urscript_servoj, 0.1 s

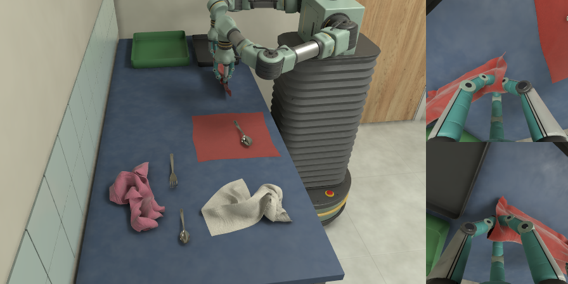R joints 83 30 -75 101 -140 127 115, 501 -131 95, 1 0 -100, 1 100 0, 1, tips 0 -8 147, 10 4 147, -5 5 148. L joints 83 28 -76 99 -139 126 115, 502 113 95, 0 0 -100, 1 100 0, 3, tips 0 5 146, 8 -7 147, -10 -7 147. Torso joints 337. Base. Camera 747 1569 874, -11 -79 -61, -99 13 0
servoj([1.4483, 0.5281, -1.3163, 1.7563, -2.4358, 2.2134, 2.0000]) # right
rq_move(253) # right
set_thumb([0.000, -0.008, 0.147]) # right
set_index([0.010, 0.004, 0.147]) # right
set_middle([-0.005, 0.005, 0.148]) # right
servoj([1.4562, 0.4833, -1.3279, 1.7343, -2.4310, 2.2077, 2.0128]) # left
rq_move(250) # left
set_thumb([0.000, 0.005, 0.146]) # left
set_index([0.008, -0.007, 0.147]) # left
set_middle([-0.010, -0.007, 0.147]) # left
set_torso([0.337])
set_base([0.000, 0.000, 0.0000])

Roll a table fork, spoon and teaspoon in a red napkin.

servoj([1.4710, 0.5271, -1.3148, 1.7533, -2.4242, 2.2286, 1.9927]) # right
rq_move(157) # right
set_thumb([0.000, 0.027, 0.120]) # right
set_index([-0.032, -0.018, 0.104]) # right
set_middle([0.037, -0.021, 0.100]) # right
servoj([1.4808, 0.4821, -1.3258, 1.7312, -2.4188, 2.2245, 2.0050]) # left
rq_move(164) # left
set_thumb([0.000, -0.029, 0.119]) # left
set_index([-0.032, 0.019, 0.104]) # left
set_middle([0.030, 0.017, 0.106]) # left
set_base([0.000, 0.000, -0.0004])
